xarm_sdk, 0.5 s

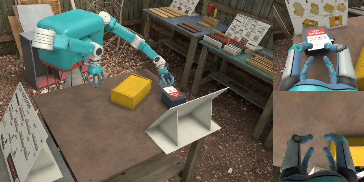R 370 -212 913, 0 0 -100, 70 71 0, 42, tips 0 -28 123, 28 0 123, 0 28 123, -28 0 123. L 681 166 836, 67 -66 -34, -33 -67 66, 44, tips 0 29 123, 29 0 123, 0 -28 123, -28 0 123. Base. Camera 1150 -1199 1706, -38 74 -55, 86 51 9
right.set_servo_cartesian([370.1, -211.8, 912.8, 179.8, 0.2, 135.3])
right.set_gripper_position(285)
right.move_thumb(0.0, -28.1, 123.3)
right.move_index(27.9, 0.0, 123.1)
right.move_middle(0.0, 27.5, 123.0)
right.move_ring(-27.7, 0.0, 123.2)
left.set_servo_cartesian([680.7, 165.6, 836.5, 117.0, -42.0, 26.4])
left.set_gripper_position(296)
left.move_thumb(0.0, 29.0, 122.9)
left.move_index(28.5, 0.0, 123.1)
left.move_middle(0.0, -28.3, 123.0)
left.move_ring(-28.1, 0.0, 123.0)
base.move(0.0, 0.0, 0.0)

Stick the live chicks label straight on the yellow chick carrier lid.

right.set_servo_cartesian([370.2, -212.0, 912.7, 179.8, 0.1, 135.3])
right.move_thumb(0.0, -27.7, 123.3)
right.move_index(28.4, 0.0, 123.0)
right.move_middle(0.0, 27.9, 123.1)
right.move_ring(-28.1, 0.0, 123.3)
left.set_servo_cartesian([695.2, 155.4, 836.9, 117.0, -42.1, 26.4])
left.set_gripper_position(255)
left.move_thumb(0.0, 26.0, 122.9)
left.move_index(24.7, 0.0, 122.6)
left.move_middle(0.0, -24.9, 122.5)
left.move_ring(-24.7, 0.0, 122.5)
base.move(0.1, 0.0, 0.0)
